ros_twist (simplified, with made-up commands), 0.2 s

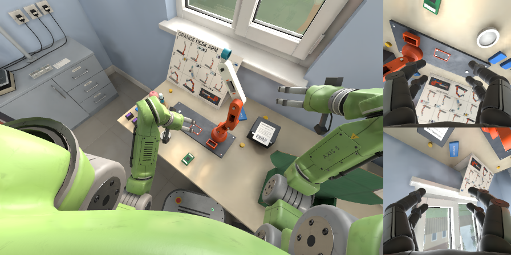R 495 -235 360, 72 19 -67, -26 97 0, 82, tips 19 -49 147, 18 49 146, -18 49 146, -18 -49 147. L 417 140 142, 40 -21 -89, 9 98 -19, 83, tips 18 50 147, 18 -49 147, -18 -49 147, -18 49 147. Base. Camera 92 15 727, 48 12 -87, 24 -97 0

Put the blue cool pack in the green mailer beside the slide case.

right_twist: {linear: {x: 0.010, y: 0.000, z: -0.004}, angular: {x: 0.00, y: 0.00, z: 0.00}}
right_gripper: {position: 0.083}
right_thumb: {thumb_x: 0.000, thumb_y: 0.000, thumb_z: 0.000}
right_index: {index_x: 0.000, index_y: 0.000, index_z: 0.000}
right_middle: {middle_x: 0.000, middle_y: 0.000, middle_z: 0.000}
right_ring: {ring_x: 0.000, ring_y: 0.000, ring_z: 0.000}
left_twist: {linear: {x: 0.008, y: 0.000, z: -0.004}, angular: {x: 0.00, y: 0.00, z: 0.00}}
left_gripper: {position: 0.083}
left_thumb: {thumb_x: 0.000, thumb_y: 0.000, thumb_z: 0.000}
left_index: {index_x: 0.000, index_y: 0.000, index_z: 0.000}
left_middle: {middle_x: 0.000, middle_y: 0.000, middle_z: 0.000}
left_ring: {ring_x: 0.000, ring_y: 0.000, ring_z: 0.000}
cmd_vel: {linear: {x: 0.000, y: 0.000}, angular: {z: 0.00}}
